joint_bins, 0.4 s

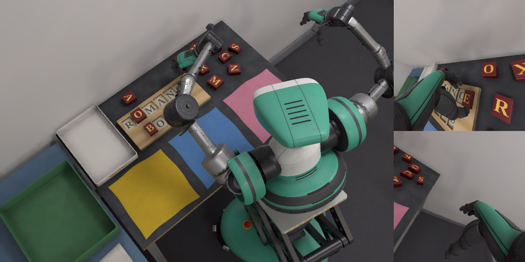R joints 74 76 -12 118 -100 100 -149, 495 -348 180, 0 0 -100, 100 0 0, 96, tips 15 -12 123, 21 106 124, 4 106 125, -13 107 122, -28 104 102. L joints 142 19 -117 80 88 -98 105, 637 141 82, -10 6 -99, -57 -82 0, 54, tips 15 -12 125, 24 -82 126, 7 -81 126, -10 -41 66, -21 -39 59. Torso joints 87. Base. Camera -265 517 1520, 40 -18 -90, -47 -88 -4

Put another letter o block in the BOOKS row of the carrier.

128 128 128 128 128 128 128 255 128 128 128 128 128 128 128 128 128 128 128 128 128 128 128 132 135 126 140 120 148 100 144 128 128 128 128 128 128 128 128 128 128 128 128 128 128 128 128 128 128 128
